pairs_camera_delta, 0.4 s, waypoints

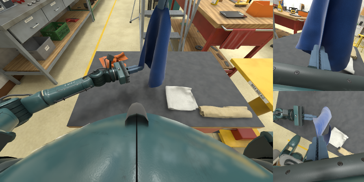R 80 -265 309, -15 58 80, 76 -46 47, 3. L 17 -118 514, 93 -29 23, 37 76 -53, 2. Base. Head 0 54. Camera 1299, 0 -58 -81

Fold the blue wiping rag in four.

R: position x=+2 y=+9 z=-1 rotation rx=+0.6 ry=-3.5 rz=-1.7 grip=+3 | L: position x=-19 y=+4 z=-7 rotation rx=-1.0 ry=-3.4 rz=+4.0 grip=+1 | base forward=+0 left=+0 turn_left=+0.0
